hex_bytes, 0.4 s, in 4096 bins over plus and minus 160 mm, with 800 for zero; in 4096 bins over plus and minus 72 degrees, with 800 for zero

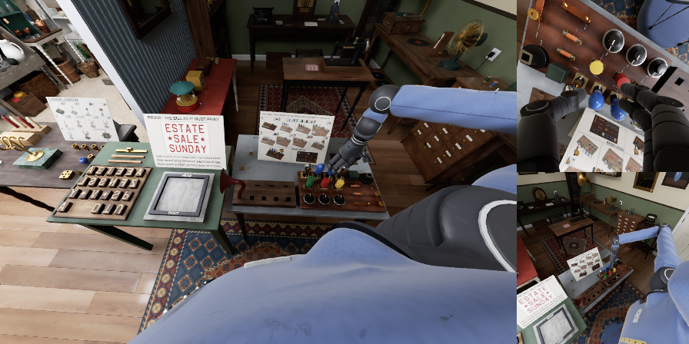R 405 682 510, 0 100 0, -93 0 -37, 56, tips 0 -40 177, 15 38 178, -15 39 178. Base. Head -20 54. Camera 874, 0 82 58, 100 1 0

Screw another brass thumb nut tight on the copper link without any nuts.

3EABF973F80580562FA29800800800800800800800800800800800800800800
